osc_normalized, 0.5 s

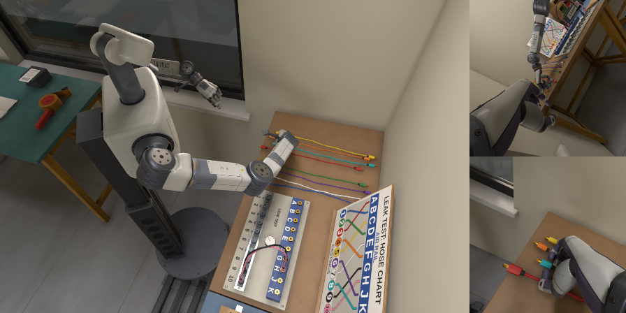R 567 90 -13, -25 18 -95, 58 82 0, 12, tips 17 28 106, 17 67 108, 6 43 74, -10 40 66, -22 39 60. L 337 326 115, 35 -18 -92, -39 87 -32, 10, tips 15 -29 124, 15 -65 125, 6 -44 74, -10 -40 66, -21 -39 59. Base. Camera 211 -781 1203, 10 58 -81, 96 -27 -8

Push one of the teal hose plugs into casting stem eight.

[-0.007, 0.001, -0.016, 0.000, 0.000, 0.000, 0.74, 0.000, 0.000, 0.000, 0.000, 0.000, 0.000, 0.000, 0.000, 0.000, 0.000, 0.000, 0.000, 0.000, 0.000, 0.000, 0.000, 0.000, 0.000, 0.000, 0.000, 0.000, 0.78, 0.000, 0.000, 0.000, 0.000, 0.000, 0.000, 0.000, 0.000, 0.000, 0.000, 0.000, 0.000, 0.000, 0.000, 0.000, 0.000, 0.000, 0.000]
